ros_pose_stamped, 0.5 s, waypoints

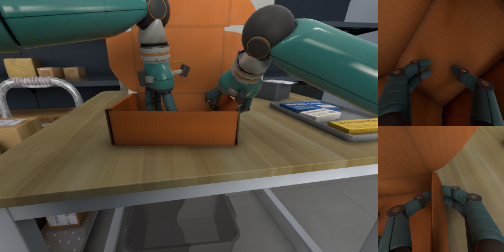R 624 -157 46, 73 -1 -69, -12 -99 -12, 18, tips 0 -27 144, 12 7 145, -12 10 145. L 587 11 23, 14 -5 -99, -87 -49 -10, 39, tips 0 29 145, 12 -28 146, -12 -28 146. Base. Head -6 22. Camera 180 -10 175, 92 -10 -37, -10 -99 0
right_pose: {position: {x: 0.6242, y: -0.1569, z: 0.0455}, orientation: {x: -0.915, y: 0.080, z: -0.395, w: 0.029}}
right_gripper: {position: 0.0184}
right_thumb: {thumb_x: 0.0000, thumb_y: -0.0267, thumb_z: 0.1435}
right_index: {index_x: 0.0115, index_y: 0.0074, index_z: 0.1447}
right_middle: {middle_x: -0.0115, middle_y: 0.0104, middle_z: 0.1448}
left_pose: {position: {x: 0.5867, y: 0.0113, z: 0.0225}, orientation: {x: -0.860, y: 0.506, z: -0.070, w: 0.015}}
left_gripper: {position: 0.0394}
left_thumb: {thumb_x: 0.0000, thumb_y: 0.0288, thumb_z: 0.1453}
left_index: {index_x: 0.0115, index_y: -0.0278, index_z: 0.1461}
left_middle: {middle_x: -0.0115, middle_y: -0.0277, middle_z: 0.1463}
base: {forward: 0.0000, left: 0.0000, turn_left: 0.000}
head: {pan: -0.104, tilt: 0.383}

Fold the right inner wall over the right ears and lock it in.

right_pose: {position: {x: 0.6259, y: -0.1539, z: 0.0444}, orientation: {x: -0.915, y: 0.079, z: -0.395, w: 0.031}}
right_gripper: {position: 0.0000}
right_thumb: {thumb_x: 0.0000, thumb_y: -0.0124, thumb_z: 0.1396}
right_index: {index_x: 0.0115, index_y: -0.0117, index_z: 0.1373}
right_middle: {middle_x: -0.0115, middle_y: -0.0086, middle_z: 0.1378}
left_pose: {position: {x: 0.5899, y: 0.0161, z: 0.0063}, orientation: {x: -0.861, y: 0.503, z: -0.073, w: 0.030}}
left_gripper: {position: 0.0405}
left_thumb: {thumb_x: 0.0000, thumb_y: 0.0293, thumb_z: 0.1471}
left_index: {index_x: 0.0115, index_y: -0.0286, index_z: 0.1462}
left_middle: {middle_x: -0.0115, middle_y: -0.0286, middle_z: 0.1465}
base: {forward: 0.0000, left: 0.0001, turn_left: 0.000}
